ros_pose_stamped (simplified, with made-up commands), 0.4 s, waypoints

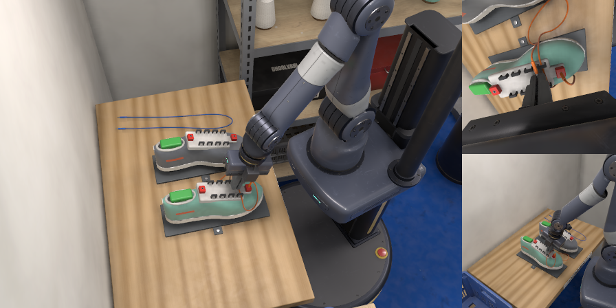R 373 -16 123, 28 -8 -96, -92 27 -29, 2. Base. Camera 706 562 1239, -27 -49 -83, -88 48 0
pose: {position: {x: 0.3731, y: -0.0155, z: 0.1229}, orientation: {x: -0.592, y: 0.793, z: -0.118, w: 0.087}}
gripper: {position: 0.0021}
base: {forward: 0.0000, left: 0.0000, turn_left: 0.000}

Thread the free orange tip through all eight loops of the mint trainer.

pose: {position: {x: 0.3759, y: -0.0166, z: 0.1132}, orientation: {x: -0.595, y: 0.790, z: -0.118, w: 0.088}}
gripper: {position: 0.0000}
